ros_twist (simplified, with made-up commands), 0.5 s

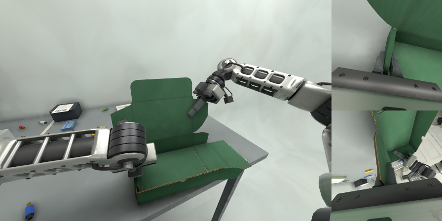R 420 -281 164, -1 71 -70, -97 18 19, 3. L 388 -57 33, 47 -7 -88, -16 -99 -1, 14. Base. Head -25 27. Camera 121 -38 359, 81 -38 -45, -42 -91 0

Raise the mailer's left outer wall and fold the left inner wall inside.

right_twist: {linear: {x: 0.000, y: 0.000, z: 0.000}, angular: {x: 0.00, y: 0.00, z: 0.00}}
right_gripper: {position: 0.000}
left_twist: {linear: {x: 0.000, y: 0.001, z: -0.032}, angular: {x: -0.01, y: 0.01, z: -0.02}}
left_gripper: {position: 0.007}
cmd_vel: {linear: {x: 0.000, y: 0.000}, angular: {z: 0.000}}
head: {pan: 0.00, tilt: 0.00}
